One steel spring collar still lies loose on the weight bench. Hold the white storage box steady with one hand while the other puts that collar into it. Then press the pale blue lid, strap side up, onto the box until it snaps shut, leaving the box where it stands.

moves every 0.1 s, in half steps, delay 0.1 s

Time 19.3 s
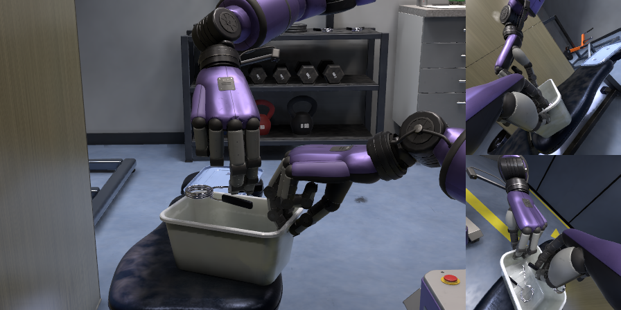C516 R503596554500600500513500401002t526567717i542595719m511595719r482575598l461573589e571500675 L529615545462591517583542463000t526430717i541407719m510407718r482425598l461427589e660582423

R503494500
hold
hold
hold
R504506501
R506516503
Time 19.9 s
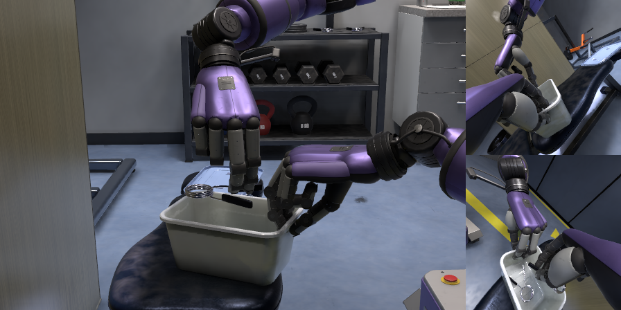C516 R503595554500600500512500401002t526567717i542595719m511595719r482575598l461573589e571499675 L529615545462591517583542463000t525430717i541407719m510407718r482425598l461427589e660582423

R507530504
R507542504
R508552503
R507556501e507542468
R504556501e507540465
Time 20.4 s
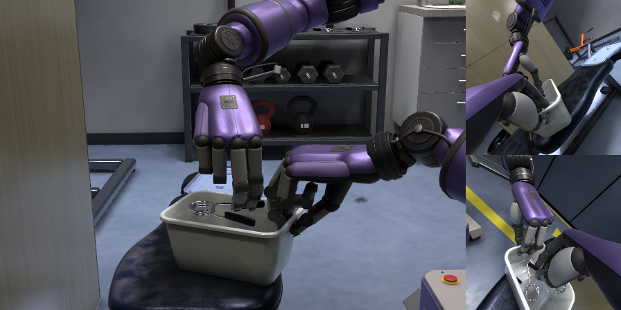C516 R504607554501600500513500401002t526567717i542595719m511595719r482575598l461573589e573506674 L529615545462591517583542463000t525430717i541407719m510407718r482425598l461427589e660582423

R503556500500500503500e510544465
R503556503t507534487i496483493m498484492e510550462
R504554501e510546462
R503544500e510538462
R503536500e509536463
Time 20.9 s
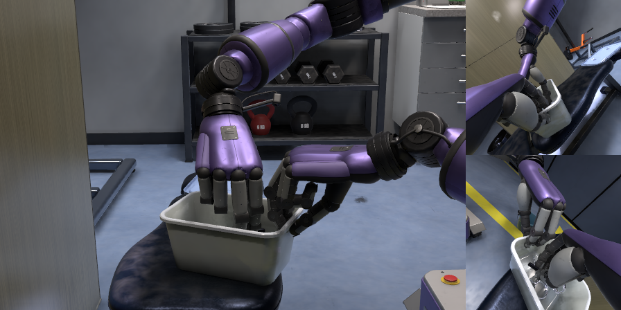C516 R504623555501600500513500401002t526566717i542595719m511595719r482575598l461573589e575514669 L529615545462591517583542463000t525430717i541407719m510407718r482425598l461427589e660582423

R501524501500500503500e509528466
R504520501e507526468
R504514499e506522469
R503512500
R501508501
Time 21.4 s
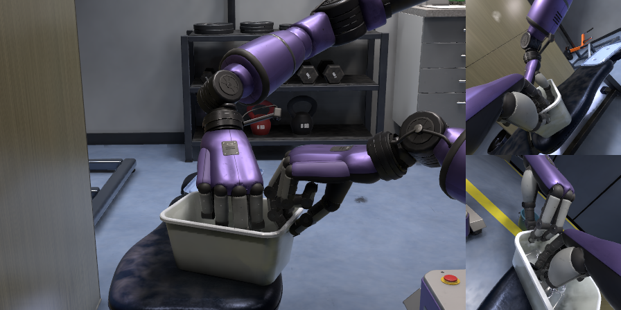C516 R504630554501600500513500401002t526566717i542595719m511595719r482575598l461573589e576519667 L529615545462591517583542463000t525430717i541407719m510407718r482425598l461427589e660582423

R501504501500500503500
Lt502469488
hold
hold
R503496500500500500500t503517495i498491497m500492497
Rt500501500i500499500m500499500l500500501
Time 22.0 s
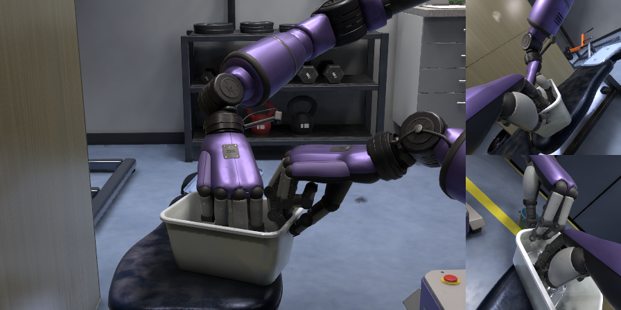C516 R504632555500600500513500401002t526566717i542595719m511595719r482575598l461573589e576520666 L529615545462591517583542463000t525430717i541407719m510407718r482425598l461427589e660582423

Rt500499500i500502500m500501500l500500501
Rt500498500i500503500m499503500l501500500
Rt500497499i500504499m500504499l501500500
Rt500493499i500510500m500508499r500499503l501499503
R501498501t500492500m500509500r500500506l502495505
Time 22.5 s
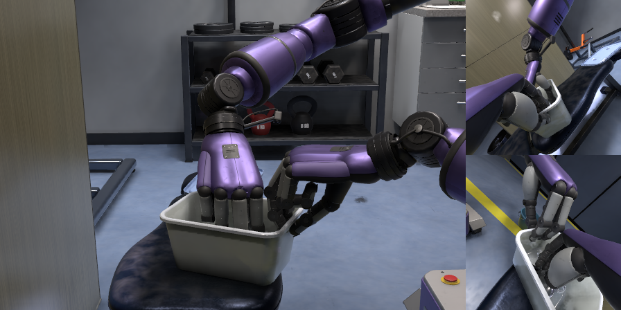C516 R504632554500600500513500401009t526563718i542598719m510599720r482575598l461573589e576520666 L529615545462591517583542463000t525430717i541407719m510407718r482425598l461427589e660582423

Rt500495500m500506500r500498506l501498505
Rr500496511l501498508
Rr500498507l501499507
Rr500501506l501500505
Rr500500504l501500503
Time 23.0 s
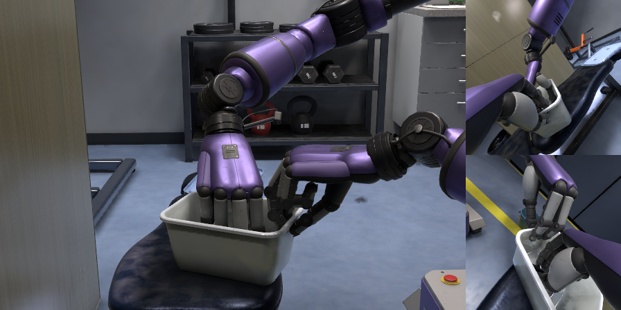C516 R504632555500600500513500401024t526557717i542607720m511607719r483571609l462570598e576520666 L529615545462591517583542463000t525430717i541407719m510407718r482425598l461427589e660582423

Rl501500503
hold
Rr500499502l501499502
R503490503 Lt500484495i498509497m500508497
R501476501 Lt501500500i500501500m500501500l500500501
